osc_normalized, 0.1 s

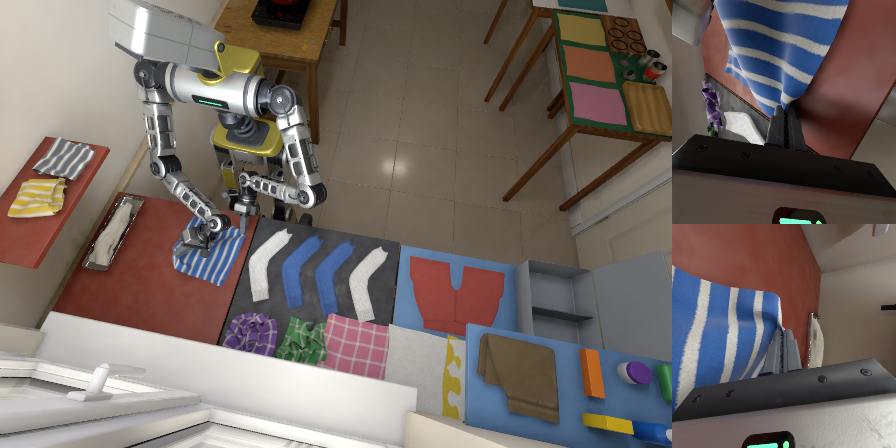R 502 -82 853, 53 -69 -50, 30 -39 87, 2. L 337 89 802, 72 -1 -69, -69 2 -72, 3. Base. Camera 776 557 1980, -43 -9 -90, -25 97 2

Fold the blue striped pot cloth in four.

[-0.057, 0.087, -0.066, 0.050, 0.043, -0.008, 0.95, 0.000, 0.000, 0.000, 0.000, 0.000, 0.000, 1.00, 0.000, 0.000, 0.000]
